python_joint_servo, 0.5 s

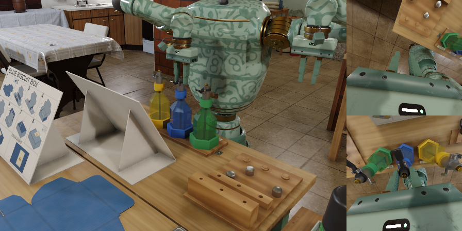R joints 123 16 -102 110 136 -92 125, 406 -15 235, 1 1 -100, -14 -99 -1, 29. L joints 147 81 -115 115 155 -134 84, 390 411 308, 1 0 -100, -1 -100 0, 25. Torso joints 264. Base. Camera 1355 536 590, -77 -48 -42, -53 85 1
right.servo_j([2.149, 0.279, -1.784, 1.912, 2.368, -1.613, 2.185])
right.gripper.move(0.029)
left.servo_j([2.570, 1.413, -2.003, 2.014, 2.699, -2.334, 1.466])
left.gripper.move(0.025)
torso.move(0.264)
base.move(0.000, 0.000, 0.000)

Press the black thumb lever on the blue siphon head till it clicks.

right.servo_j([2.151, 0.273, -1.787, 1.912, 2.373, -1.617, 2.181])
right.gripper.move(0.040)
left.servo_j([2.570, 1.412, -2.003, 2.013, 2.700, -2.335, 1.466])
